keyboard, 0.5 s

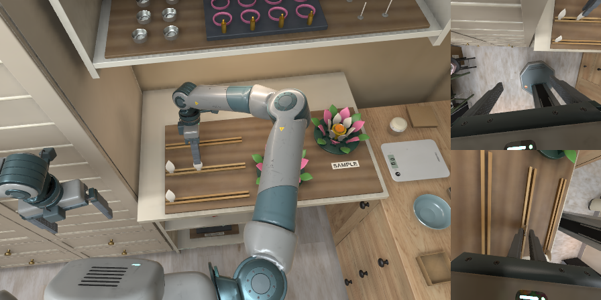R -145 1043 574, 3 94 -35, 8 -35 -93, 16. L -397 798 267, 0 100 0, 97 0 26, 128. Base. Camera 1120, -4 86 50, 100 4 0

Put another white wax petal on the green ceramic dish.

R> d1 f9 s4 i1
